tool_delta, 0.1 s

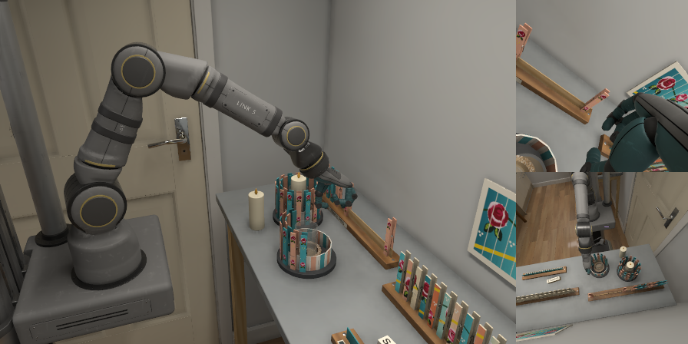R 162 476 799, -1 100 -1, 100 1 5, 16, tips 14 20 91, 14 60 91, 5 36 62. Base. Camera 634, -1 43 90, 100 2 0

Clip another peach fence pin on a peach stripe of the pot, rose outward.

R479523495499501473501t500500500i500500500m500500499 B500500500
